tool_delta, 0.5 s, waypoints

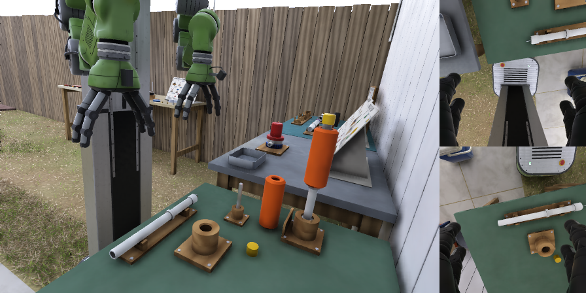R -208 145 512, 0 100 1, 63 0 77, 126, tips 18 -74 147, 18 74 147, -18 74 147, -18 -74 147. L -56 130 782, 0 100 0, -63 0 -77, 126, tips 18 74 147, 18 -74 147, -18 -74 147, -18 74 147. Base. Camera 418, 3 29 96, 100 -9 0

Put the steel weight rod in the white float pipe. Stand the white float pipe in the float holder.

R505501498500499500500 L495499498500501500500 B516495488
